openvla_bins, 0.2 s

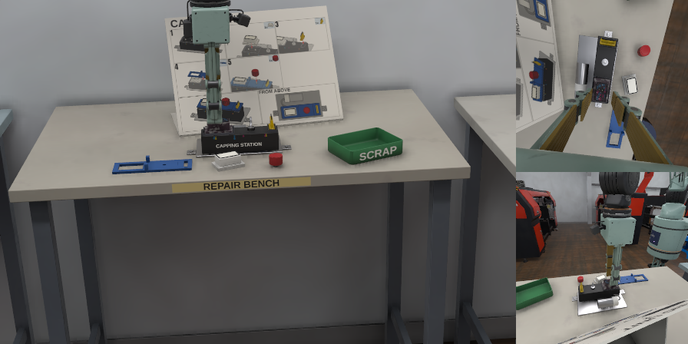R -100 -144 1968, 2 93 36, 5 36 -93, 50. Camera 702, -4 -93 -37

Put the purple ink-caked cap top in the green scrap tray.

131 136 132 128 128 128 72
